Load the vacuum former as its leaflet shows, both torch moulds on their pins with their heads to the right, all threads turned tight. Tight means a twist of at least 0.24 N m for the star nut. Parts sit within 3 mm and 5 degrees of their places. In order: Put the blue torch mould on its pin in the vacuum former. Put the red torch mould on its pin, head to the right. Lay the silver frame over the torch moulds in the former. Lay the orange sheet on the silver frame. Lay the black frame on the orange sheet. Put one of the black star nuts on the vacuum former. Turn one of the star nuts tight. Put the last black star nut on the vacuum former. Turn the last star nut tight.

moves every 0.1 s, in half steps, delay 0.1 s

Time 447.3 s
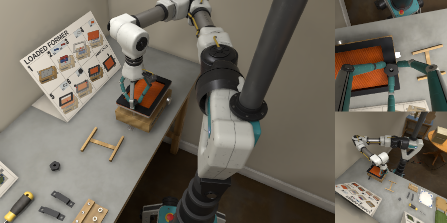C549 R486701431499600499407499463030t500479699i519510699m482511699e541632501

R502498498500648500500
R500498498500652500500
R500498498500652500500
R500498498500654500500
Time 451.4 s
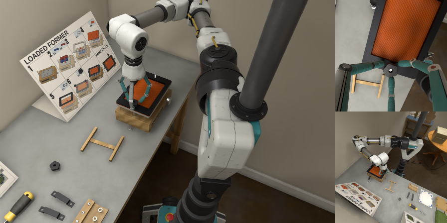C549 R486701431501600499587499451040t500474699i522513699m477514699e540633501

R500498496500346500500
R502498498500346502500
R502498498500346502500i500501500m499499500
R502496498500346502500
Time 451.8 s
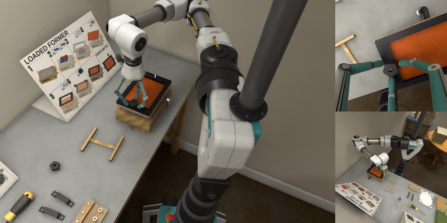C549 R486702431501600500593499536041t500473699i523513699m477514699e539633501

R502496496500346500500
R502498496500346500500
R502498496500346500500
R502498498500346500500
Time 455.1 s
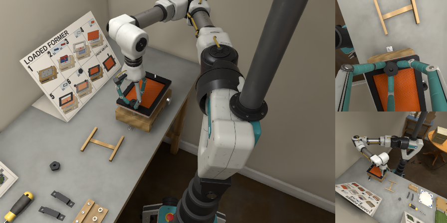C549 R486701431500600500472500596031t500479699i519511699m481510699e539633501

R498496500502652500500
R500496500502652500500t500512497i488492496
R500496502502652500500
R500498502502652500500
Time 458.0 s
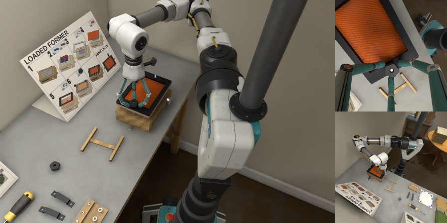C549 R486702432501600499528499404038t500476699i523513699m478513699e541633501

R502496496500346502500
R502498498500346502500t500499500
R502498498500346500500t500498500i500501500m500500501
R502498498500346500500
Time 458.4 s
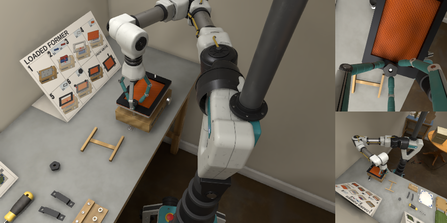C549 R486702431501600499592499460039t500475699i523512699m477514699e540633501

R502498496500346502500
R502498496500346502500
R502496498500346502500
R502496498500346500500
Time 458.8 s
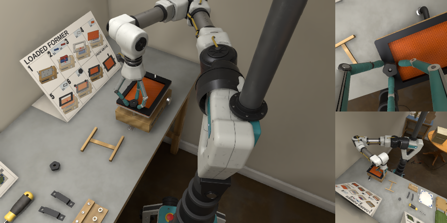C549 R486702431501600500593499536040t500474699i523513699m477514700e540633501

R502498498500346500500e510492501
R502498496500346500500
R502498496500346502500
R502498498500346502500
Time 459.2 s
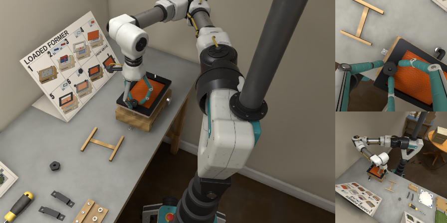C549 R486701431500600501521499598041t500473699i523513699m477514700e540633501

R502498498500346500500
R502496498500346500500
R502496498500346500500
R502498498500346500500
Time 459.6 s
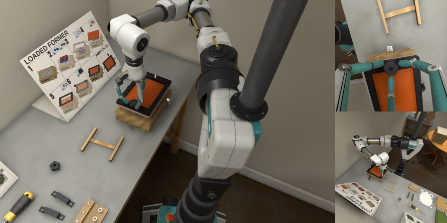C549 R486701431499600500437499578041t500473699i523513699m477514700e540633501

R502498498500346500500
R502498498500346500500
R500498498500346500500
R502498498500354500500
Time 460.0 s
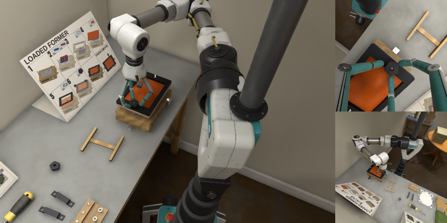C549 R486701432499600500401499512041t500473699i523513699m477514700e541633501

R502498496500394500500
R502498496500442500500
hold
hold
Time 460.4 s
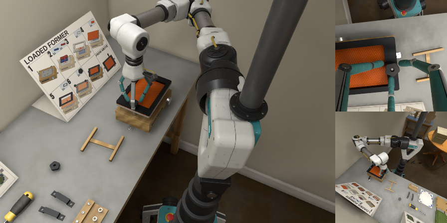C549 R486701431500600499415499447041t500473699i523513699m477514700e541633501

hold
hold
R502496498500502500500t500504500i496498500m505497500
R502496498500506500500
R502496498500516500500t500504500i496498500
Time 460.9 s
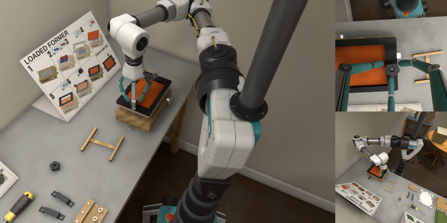C549 R486701431500600499416499447039t500474699i523513699m478513700e541633501

R502498498500534500500t500504501i500500499m500499500
R502498496500572500500t500504501i500500499
R502498496500610500500t500505500i500501500
R502498496502634500500t500503498i494497499m506497498
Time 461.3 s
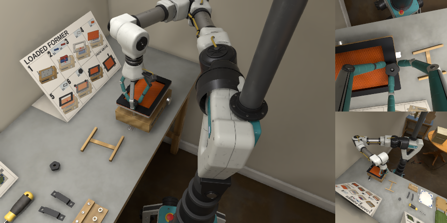C549 R487701431500600499404499470034t500479700i523512699m480511700e541633501

R500498496502646500500t500508497i488494497m512493496
R500498494500650500500t500512495i483491494m517490494
R500498494500652500500t500513496i483492495m515491495
R500498496500652500500
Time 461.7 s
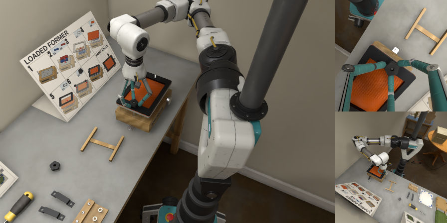C549 R487702431500600500414500550030t500480699i521511699m482510699e540634501

R498498496500652500500t500512496
R498498498500652500500
R496498498502650500500
R496496500502650500500e504490502
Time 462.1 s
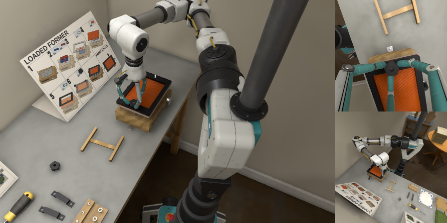C549 R486702431500600500472500596030t500480699i521510699m481509699e540635501

R498496500502652500500
R498496500500652500500
R498498502500652500500t500512497i487492496
R500498502502652500500
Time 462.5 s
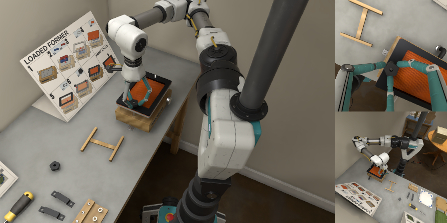C549 R486702431501600500563499577030t500479699i519511699m481509699e539634501

R500498502502652500500
R500498502502652500500
R500498504502652500500
R502498504502652500500
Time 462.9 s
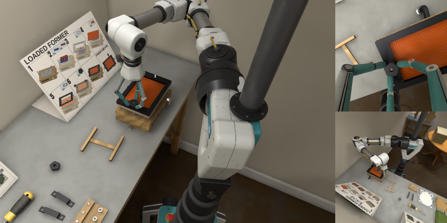C549 R486702431501600500600499502030t500480699i519511699m480509699e539634501

R502498504502652500500t500512496i488490495m517492494
R504498502502652500500
R504498502500652500500
R506498502500652500500
